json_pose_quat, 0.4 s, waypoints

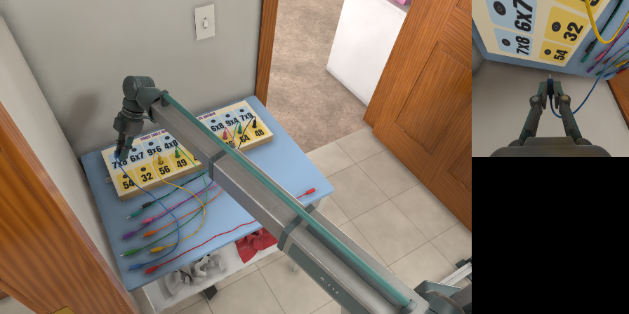R 860 -411 153, 26 43 -86, -86 51 0, 11. Base. Camera 378 222 1030, 11 -62 -78, -98 -20 2
{"arm": {"position": [0.860, -0.411, 0.153], "rotation": [0.226, -0.477, 0.839, 0.131], "gripper": 0.011}, "base": [0.000, 0.000, 0.000]}

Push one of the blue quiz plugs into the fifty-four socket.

{"arm": {"position": [0.867, -0.411, 0.087], "rotation": [0.260, -0.479, 0.825, 0.150], "gripper": 0.000}}
